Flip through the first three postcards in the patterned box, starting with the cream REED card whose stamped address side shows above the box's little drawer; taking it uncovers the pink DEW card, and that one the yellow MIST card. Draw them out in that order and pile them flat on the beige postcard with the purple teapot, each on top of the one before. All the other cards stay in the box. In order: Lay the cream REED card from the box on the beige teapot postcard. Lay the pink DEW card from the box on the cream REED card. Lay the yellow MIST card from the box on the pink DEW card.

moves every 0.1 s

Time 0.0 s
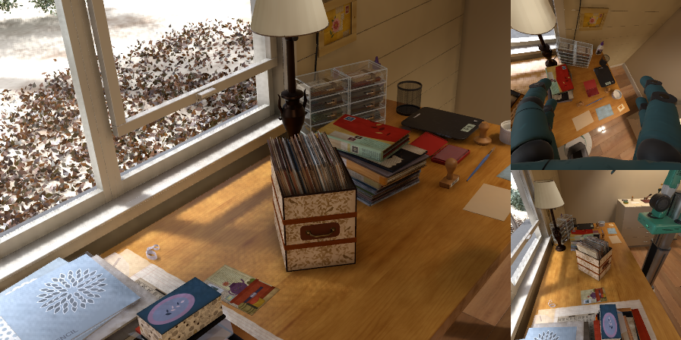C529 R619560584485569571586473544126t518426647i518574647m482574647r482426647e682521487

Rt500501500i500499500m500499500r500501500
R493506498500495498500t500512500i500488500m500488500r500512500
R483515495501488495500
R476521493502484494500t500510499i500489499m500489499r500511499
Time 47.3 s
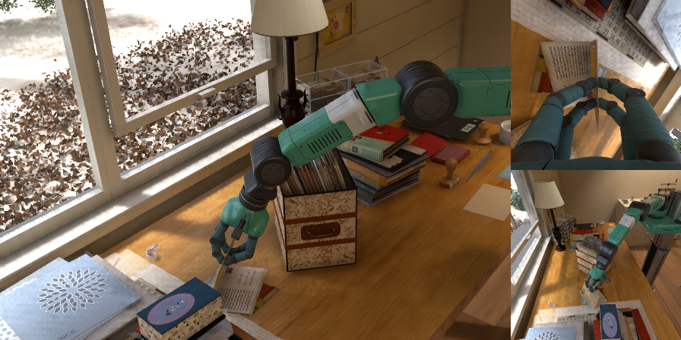C529 R475695502459591509411458520000t518495645i518506646m482507646r482496646e570610498

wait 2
Rt500515492i500476486m500475486r500524486
Rt500505497i500491496m500491496r500509496
Rt500499500i500501500m500501500r500499500
Rt500497500i500503500m500503500r500497500
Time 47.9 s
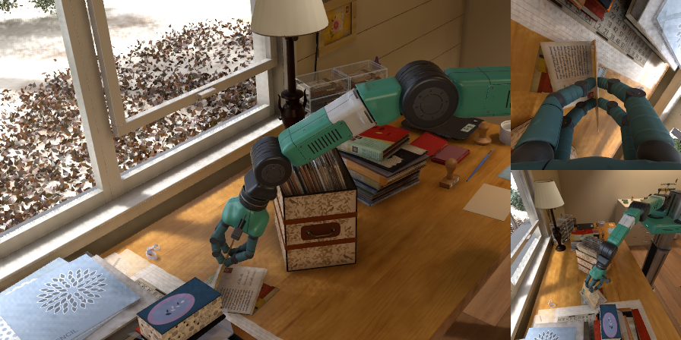C529 R475695502459591509411458520000t518494646i518507646m482507646r482495646e570609498

Rt500496500i500505500m500505500r500496500
Rt500483500i500516500m500516500r500482500
Rm500514500
Rt500489500i500510500m500510500r500488500
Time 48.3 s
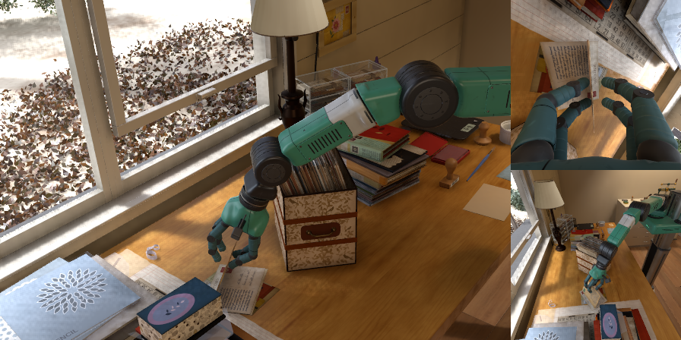C529 R475695502459591509411458520023t518480646i518519646m482519647r482481647e570609498

hold
hold
R499501500
hold
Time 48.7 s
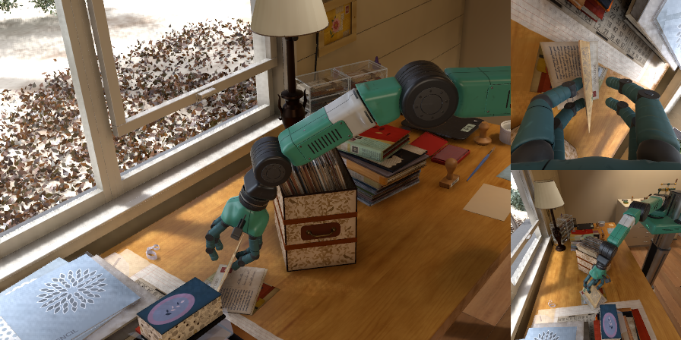C529 R475695502459591509412458520030t518477646i518523646m482523647r482477647e570610498

R501502500
R506504498500500499500
R511508497500500498500
R513513496499500497500
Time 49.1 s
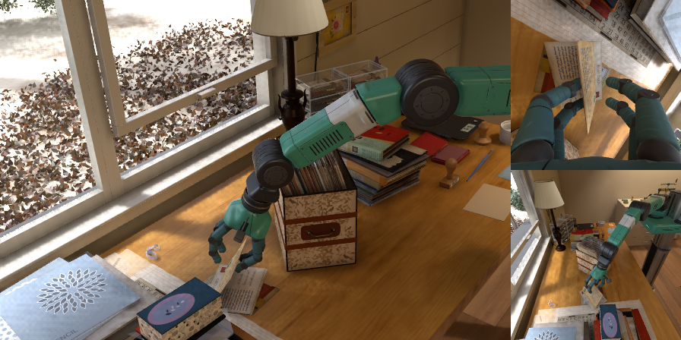C529 R477697501460591509411459520030t518477646i518523646m482523647r482477647e571608498

R514517497499500497500
R512519497499500497500
R511520497
R509519497500500498500
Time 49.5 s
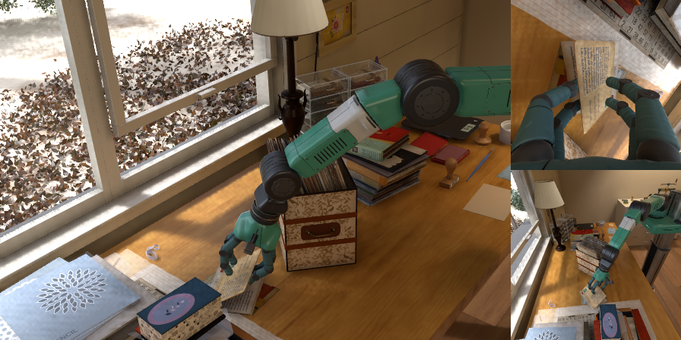C529 R482705500464593508409463521030t518477646i518523646m482523647r482477647e571609497

R508517498500500498500
R508515498
R508512499499500499500
R508507498499500498500
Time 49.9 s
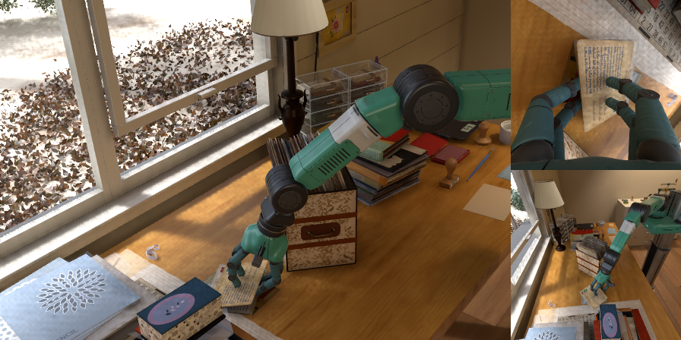C529 R485711499466594508409465521030t518477646i518523646m482523647r482477647e570611497

R508504499
R508501498500500498500
R508498498
R508488497500500498500
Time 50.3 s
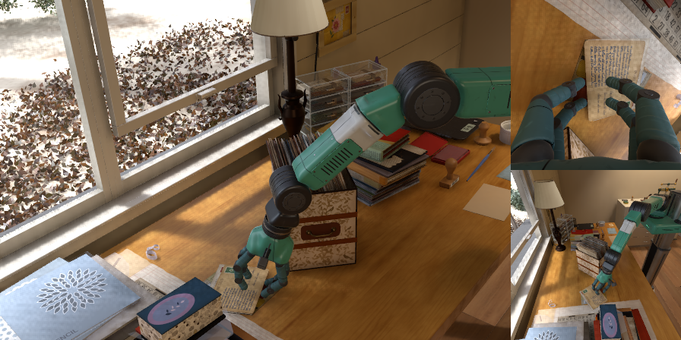C529 R489712499468595507408467521030t518477646i518523646m482523647r482477647e571609496

R509481498
R505484499
hold
hold
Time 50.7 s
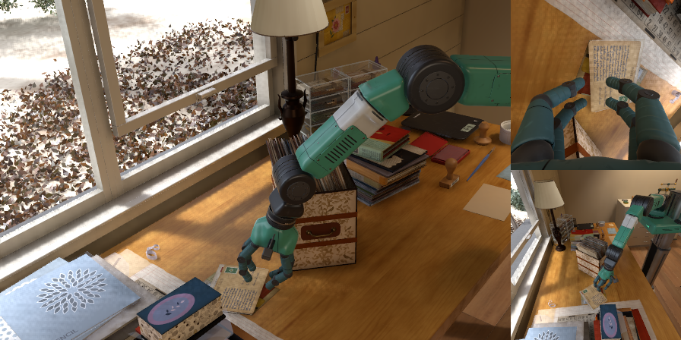C529 R492706498469595507407469521030t518477646i518523646m482523647r482477647e571602496

R500500500
R501496499t500493500i500507500m500507500r500493500
R504480497t500482500i500519500m500519500r500481500
R508462495t500471500i500530500m500529500r500471500
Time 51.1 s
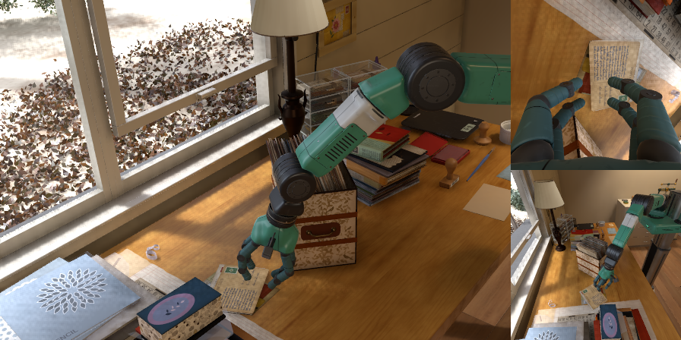C529 R492704497470595507407469521043t518470646i518529646m482529647r482471647e572599496

R510451494t500466500i500537500m500536500r500464500
R511450494t500467500i500532500m500531500r500468500
R510451493t500480501i500522500m500523499r500477499
R510452493t500489500i500512499m500513499r500487499
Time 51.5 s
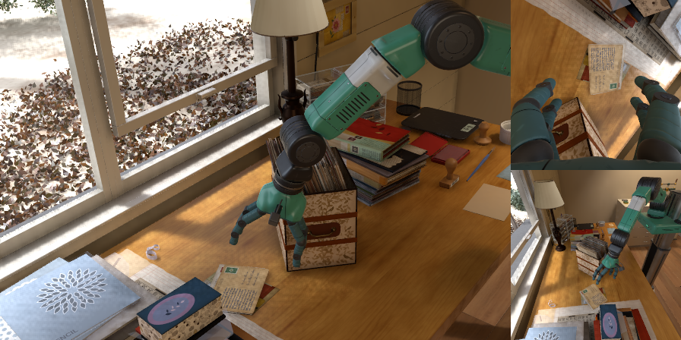C529 R496685495469595507408468521117t518433647i518566647m482565648r482434648e578580495

R511451493
R511451494
R510451494i500501500
R510452494
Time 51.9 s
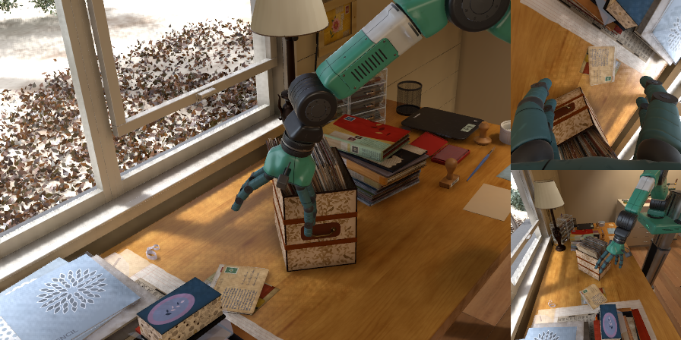C529 R501662492469595507408468521126t518426647i518573647m482574647r482426647e586564493

R510451494
R509454494
R506472496
R502490498
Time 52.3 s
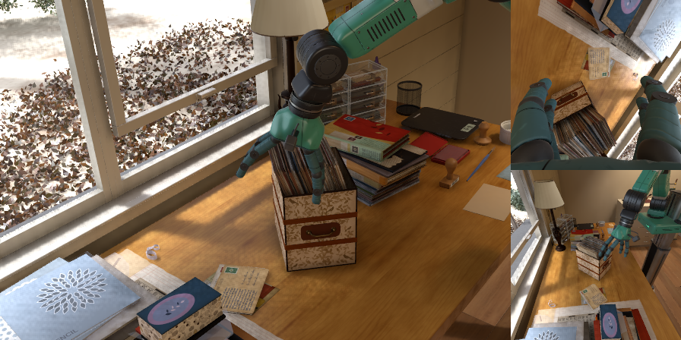C529 R505644490469595507407468521126t518426647i518574647m482574647r482426647e593554493

hold
hold
hold
hold
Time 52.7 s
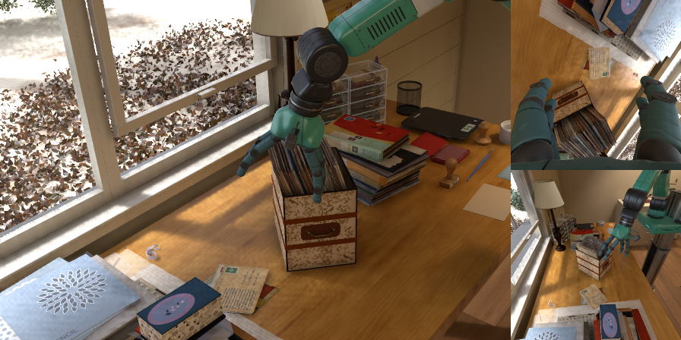C529 R505644490470595507407469521126t518426647i518574647m482574647r482426647e593554493

hold
hold
hold
hold
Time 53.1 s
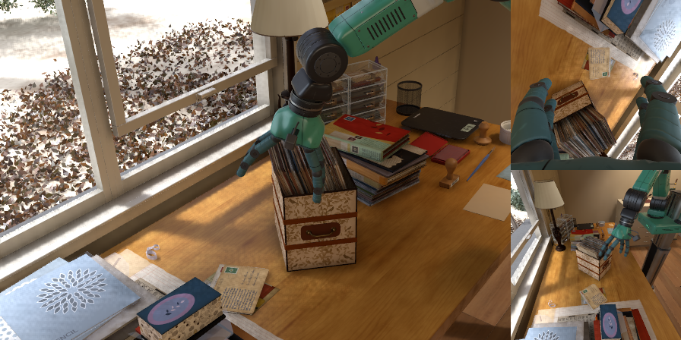C529 R505644490470595507407469521126t518426647i518574647m482574647r482426647e593554493

hold
hold
hold
hold
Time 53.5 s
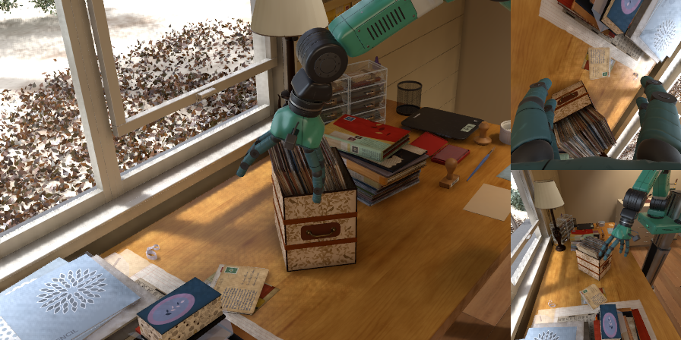C529 R505644490470595507407469521126t518426647i518574647m482574647r482426647e593554493

done
